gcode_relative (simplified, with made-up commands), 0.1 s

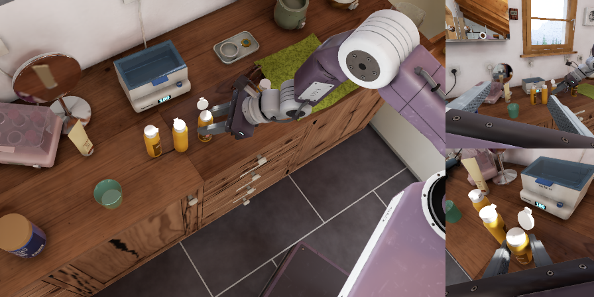R 592 -148 74, 65 30 -70, 41 -91 0, 36. L 426 289 264, 74 -67 -7, -66 -71 -27, 110. Camera 316 252 965, 20 -37 -90, -81 -58 6

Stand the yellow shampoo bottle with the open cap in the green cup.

T1 G91 G1 X0.0 Y0.0 Z0.0 A0.0 B0.0 C0.0 S29.9
